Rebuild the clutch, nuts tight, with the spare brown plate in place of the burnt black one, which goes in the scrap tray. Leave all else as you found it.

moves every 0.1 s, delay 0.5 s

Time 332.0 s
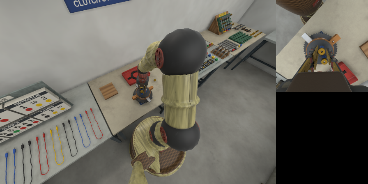C558 R509686366500600500401500511030e526540297

R500498499501547500500
R500498499501554500500
R500498499500555500500
R500498499500556500490
R500498499500556500500
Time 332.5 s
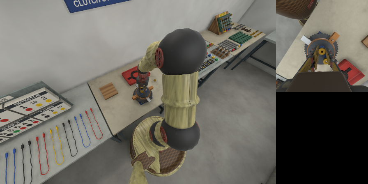C558 R509686366500600499408500538025e526540297

R500498499500555500500
R500498499500555500500
R500498499500556500500
R500498499500556500500
R500498499500556500500
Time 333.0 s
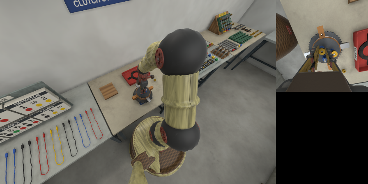C558 R509686366500600500484500599025e526540297

R500498499500555500500
R500498499500555500500
R500498499500556500500
R500498499500556500500
R500498499500555500500
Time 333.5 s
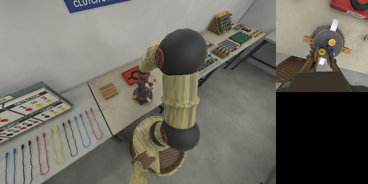C558 R509686366500600500576500565024e526540297

R500498499500555500500
R500498499500556500500
R500498500500556500500
R500498500500556499500
R500498500500555499500
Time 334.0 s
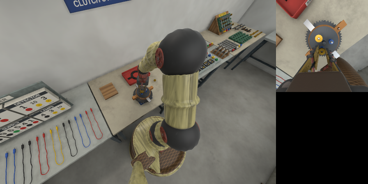C558 R509686366500600500595500469024e526540297

R500497500500555500500
R500497500500556500500
R500497500500556500500
R500497500500555500500
R500497500500552500500
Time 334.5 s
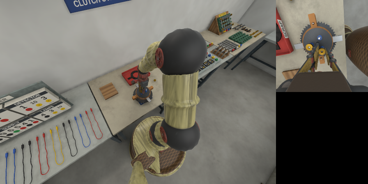C558 R509686366500600500533500405024e526540297

R500497500500533500500
R500497500500512500500
R500497500500502500500
hold
hold
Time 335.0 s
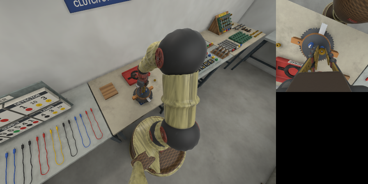C558 R509686366500600500430500428024e526540297

R500497500500498500510
R500497500500496500505
R500497500500490500500
R500497500500483500500
R500497500500467500500
R501498498500452500500
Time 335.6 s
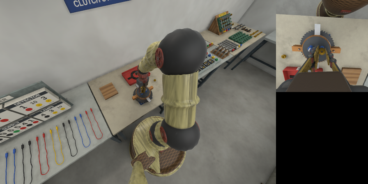C558 R509686366500600500423500436024e526540297

R501499498500446500500
R501499499500445500500
R501499499500444500500
R501499499500444501500
R501499499499445501500
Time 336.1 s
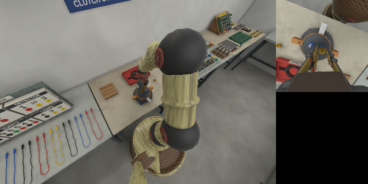C558 R509685367500600500451500413029e526540297

R501499499500445500500
R500498499500445500500
R500498499500444500500
R500499499500444500500
R501499499500445500500
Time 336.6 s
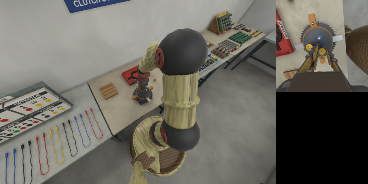C558 R509686366500600500558500418029e526540297

R501499499500445500500
R501498500500444501500
R501498499500444501500
R501499499500445500500
R500499499500445500500
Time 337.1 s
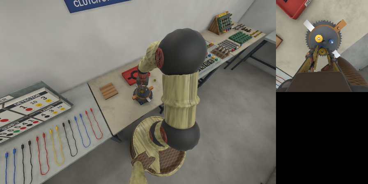C558 R509686366500600500600500497029e526540297

R500499499500444500500
R501498499500444500500
R501498499500445500500
R500498500500445501500
R500499499500445501500
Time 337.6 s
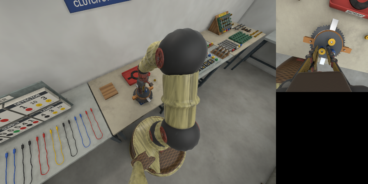C558 R509686366500600500546500589029e526540297

R501499499500444500500
R501499499500444500500
R500499499500445500500
R500499499500449501500
R501498499500467501500
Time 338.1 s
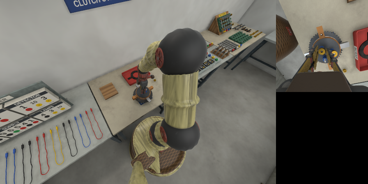C558 R509686366500600500448500585029e526540297

hold
R501498499501498500500
hold
hold
R500499499500502500489
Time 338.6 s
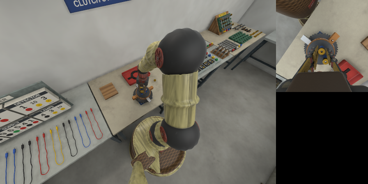C558 R509686366500600500401500513029e526540297

R500499500500504500500
R501499500500509500500
R501498499500516500500
R500498499500532500500
R500498499500547500500
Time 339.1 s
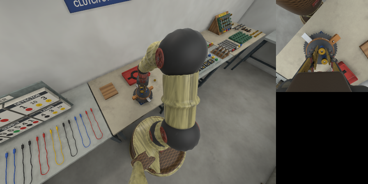C558 R509686366500600500401500512029e526540297

R500498499500554500500
R500498499500556500490
R500498499500556500500
R500498499500556500500
R499498499500555500500
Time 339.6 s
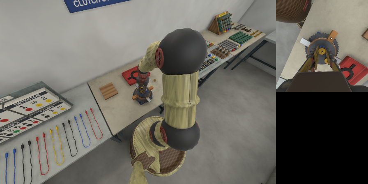C558 R509686366500600500411500546025e526540297

R499498499500555500500
R499498499500556500500
R499498499500556500500
R499498500500555500500
R499498500500555500500
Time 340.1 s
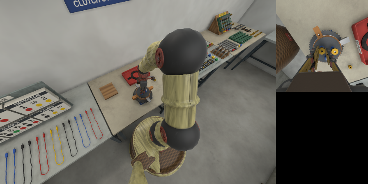C558 R509686366500600500504500600025e526540297

R499498500500556500500
R499498500500556500500
R499498500501556500500
R500498500501556499500
R500498500500555499500
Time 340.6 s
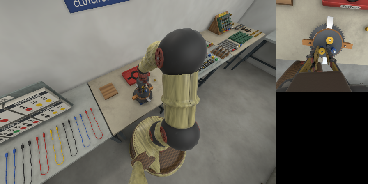C558 R509686366500600500587500549025e526540297

R500498500500555499500
R500499500500556499500
R500499500500556499500
R500499500500555500500
R500498500500555500500
